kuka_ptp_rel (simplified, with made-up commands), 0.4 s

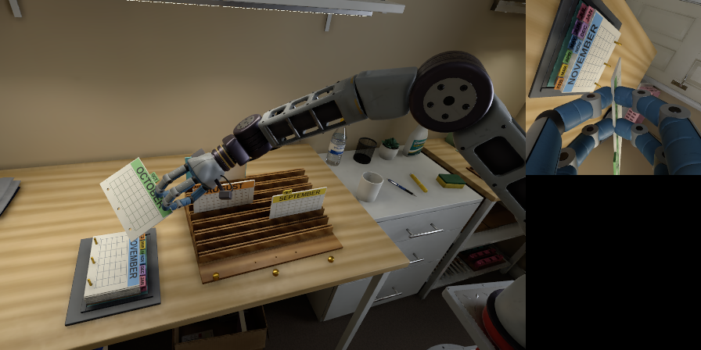R joints 35 48 78 78 41 -133, 1043 -331 992, 81 21 -55, 37 54 76, 0, tips 19 -5 145, 18 7 145, -18 7 145, -18 -5 146. Torso joints 387. Base. Camera 950 209 1458, -19 -79 -58, -98 16 10

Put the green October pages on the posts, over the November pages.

PTP_REL {A1 -7.07, A2 7.53, A3 5.07, A4 41.29, A5 1.90, A6 -15.62}
